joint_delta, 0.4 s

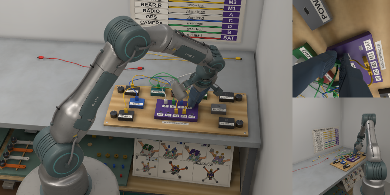R joints 72 34 94 20 58 -110, 270 -519 826, 25 15 -96, -45 89 3, 11. Torso joints 27. Base. Camera -950 -66 1964, 74 -17 -65, -24 -97 -3

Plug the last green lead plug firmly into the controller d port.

R478498490446502557489 B500500500
